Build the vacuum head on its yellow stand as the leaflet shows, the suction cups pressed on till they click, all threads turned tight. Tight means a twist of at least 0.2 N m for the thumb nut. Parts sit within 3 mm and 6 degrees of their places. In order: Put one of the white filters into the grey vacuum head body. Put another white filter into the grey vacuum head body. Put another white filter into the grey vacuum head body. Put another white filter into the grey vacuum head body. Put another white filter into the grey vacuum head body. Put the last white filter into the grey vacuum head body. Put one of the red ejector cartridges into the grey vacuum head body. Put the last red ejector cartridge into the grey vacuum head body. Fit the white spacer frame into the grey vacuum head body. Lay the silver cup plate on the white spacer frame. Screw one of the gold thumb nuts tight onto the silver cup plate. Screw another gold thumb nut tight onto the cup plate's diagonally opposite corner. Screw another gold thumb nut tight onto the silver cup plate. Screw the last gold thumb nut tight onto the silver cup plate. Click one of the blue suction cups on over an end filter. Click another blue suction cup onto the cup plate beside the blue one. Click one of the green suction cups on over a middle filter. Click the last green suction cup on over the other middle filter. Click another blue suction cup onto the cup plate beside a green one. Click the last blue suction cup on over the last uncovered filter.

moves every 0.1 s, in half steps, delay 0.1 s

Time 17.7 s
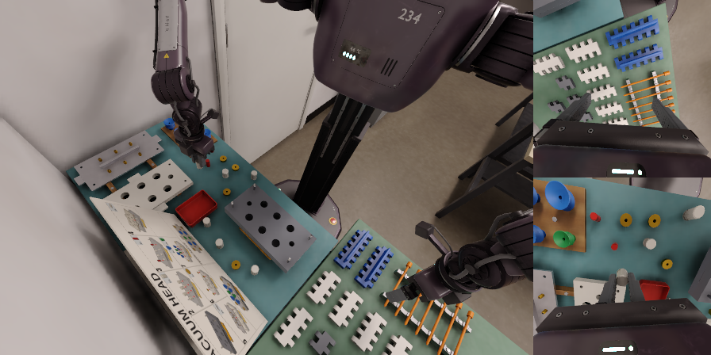C556 R462664371500600500586500449020e450557436 L597642277500600500592500539110e660540299

R588486438500496500500
R588488438
R584488433500498500500
R581488430e516516396
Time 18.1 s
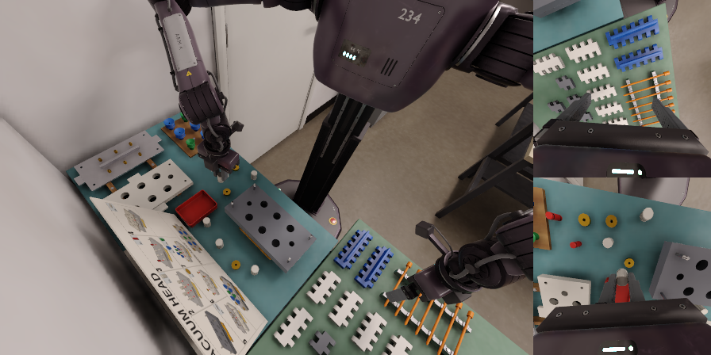C556 R482661357500600500587500451020e449562418 L597642277500600500592500539110e660540299

R578486427500498500500e522512396
R575486426500496500500e531512397
R573486425e539510401
R570484422e545496401
